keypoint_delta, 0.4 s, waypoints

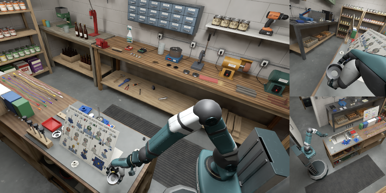R -87 846 379, -25 88 -40, -85 0 53, 34, tips 15 13 124, 15 81 125, 7 44 65. Base. Camera 1008, 6 61 79, 100 -9 0

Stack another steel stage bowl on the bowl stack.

R484416549478501512506501502t501511499i501489499m500500498 B500500500
